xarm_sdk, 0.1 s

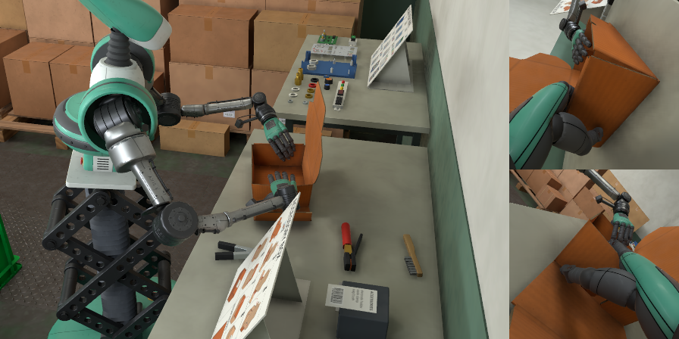R 494 -104 10, 16 41 -90, -1 91 41, 82, tips 72 51 106, 27 142 97, 4 153 102, -18 145 97, -40 123 85. L 562 152 36, 47 -34 -82, 18 94 -29, 5, tips 13 -36 123, 20 -55 123, 3 -57 126, -13 -60 123, -27 -65 110. Base. Camera 157 -1586 993, 15 86 -49, 99 -16 2
right.set_servo_cartesian([493.8, -104.1, 9.7, 155.5, 8.5, 176.6])
right.set_gripper_position(729)
right.move_thumb(72.2, 50.6, 106.2)
right.move_index(27.0, 142.5, 96.8)
right.move_middle(4.0, 153.3, 101.7)
right.move_ring(-17.9, 144.7, 97.2)
right.move_little(-39.9, 122.6, 85.1)
left.set_servo_cartesian([561.9, 152.3, 36.2, -160.4, 30.1, 179.4])
left.set_gripper_position(47)
left.move_thumb(13.1, -35.6, 122.6)
left.move_index(20.4, -55.2, 122.9)
left.move_middle(3.2, -56.7, 126.0)
left.move_ring(-12.7, -59.6, 122.6)
left.move_little(-27.1, -64.6, 110.4)
base.move(0.0, 0.0, 0.0)

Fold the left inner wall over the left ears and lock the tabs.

right.set_servo_cartesian([493.5, -103.5, 8.5, 155.6, 9.1, 176.6])
right.set_gripper_position(752)
right.move_thumb(72.1, 48.5, 106.6)
right.move_index(26.9, 142.6, 96.6)
right.move_middle(4.1, 153.6, 101.5)
right.move_ring(-17.9, 144.8, 97.1)
right.move_little(-40.0, 122.9, 85.6)
left.set_servo_cartesian([561.9, 152.3, 31.5, -166.4, 31.1, 176.8])
left.set_gripper_position(65)
left.move_thumb(13.1, -33.6, 122.6)
left.move_index(20.9, -55.4, 122.6)
left.move_middle(3.1, -57.1, 125.6)
left.move_ring(-12.7, -61.6, 122.6)
left.move_little(-27.1, -66.6, 110.4)
